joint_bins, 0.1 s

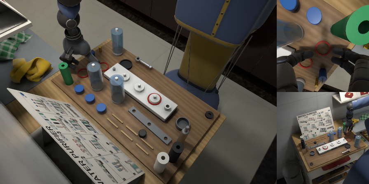R joints 125 44 -138 114 -61 14 -137, 699 -333 47, -1 0 -100, 34 -94 0, 51, tips 0 -38 161, 15 36 162, -15 36 162. Torso joints 573. Camera 1069 230 760, -48 -32 -82, -60 80 4

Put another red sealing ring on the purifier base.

125 130 131 128 126 126 127 85 128 128 128 128 128 128 128 128 128 128
